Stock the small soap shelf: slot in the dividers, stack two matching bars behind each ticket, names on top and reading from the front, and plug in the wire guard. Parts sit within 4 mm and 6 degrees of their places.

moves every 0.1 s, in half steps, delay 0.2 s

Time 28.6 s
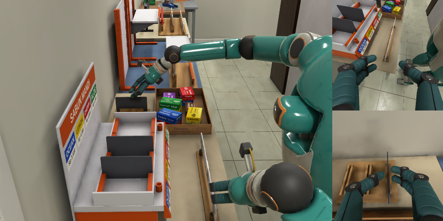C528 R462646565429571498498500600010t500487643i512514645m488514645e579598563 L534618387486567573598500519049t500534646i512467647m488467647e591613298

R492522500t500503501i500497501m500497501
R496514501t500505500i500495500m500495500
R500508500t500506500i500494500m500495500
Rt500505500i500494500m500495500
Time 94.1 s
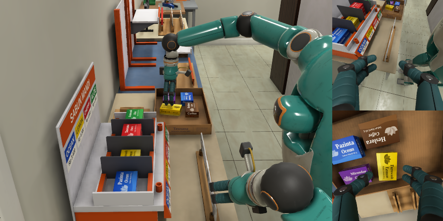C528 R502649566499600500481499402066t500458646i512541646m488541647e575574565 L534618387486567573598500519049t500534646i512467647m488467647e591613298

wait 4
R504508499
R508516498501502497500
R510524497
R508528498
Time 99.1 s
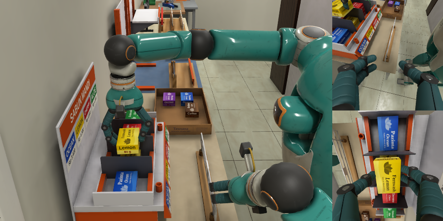C528 R473615435501600500400501497050t500467645i512534647m488534647e521571489 L534618387486567573598500519049t500534646i512467647m488467647e590613298

R500500500
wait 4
R499500503501502502500
R499502503501504504500
R499510503e499498504
R499520503501502502500
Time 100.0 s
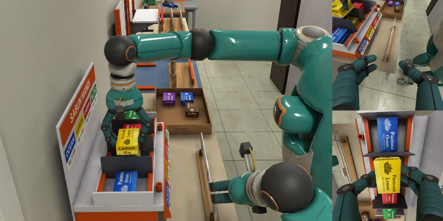C528 R473615435499600500400499498050t500467645i512534647m488534647e521571490 L534618387486567573598500519049t500534646i512467647m488467647e590613298

R500530500
R500538500
R500536500
R500530500
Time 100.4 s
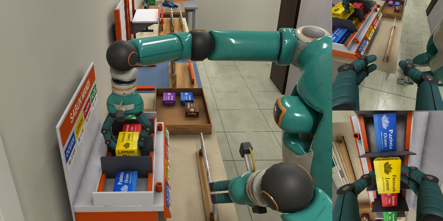C528 R473620435498600501400498499050t500467645i512534647m488534647e521573491 L534618387486567573598500519049t500534646i512467647m488467647e590613298

R502522499
R502514499t500507499i500494499m500494499
R500502500t500502500i500498500m500498500
R500498500t500499500i500501500m500501500
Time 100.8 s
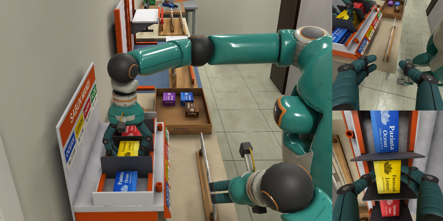C528 R473626435498600501400498499050t500467645i512534647m488534647e522576491 L534618387486567573598500519049t500534646i512467647m488467647e590613298

Rt500498500i500502500m500502500
Rt500497500i500503500m500503500
Rt500496500i500504500m500504500
Rt500491500i500508500m500508500
Rt500492500
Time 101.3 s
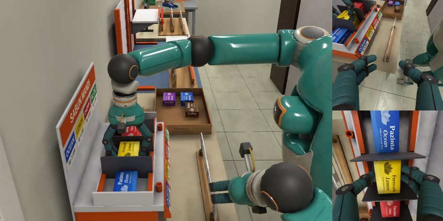C528 R473626435498600501400498499057t500463645i512537647m488537647e522576491 L534618387486567573598500519049t500534646i512467647m488467647e590613298

hold
hold
R503480510
R507462521
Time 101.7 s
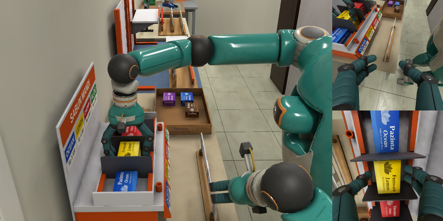C528 R473625435498600501400498499071t500456645i512544647m488544647e522576491 L534618387486567573598500519049t500534646i512467647m488467647e590613298

R511454543
R520460565t500497500i500502500m500502500
R529470592e517486593
R534484609t500498500e528492609
